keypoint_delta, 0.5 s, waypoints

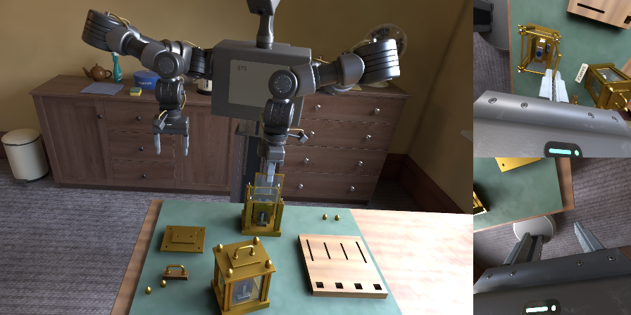R -183 526 934, 0 100 0, -100 0 0, 80. L 136 523 799, -1 100 -1, 1 -1 -100, 3. Base. Camera 765, 3 50 87, 100 -7 0

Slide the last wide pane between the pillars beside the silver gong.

R500500500 L500571500500499506500499497 B500500500
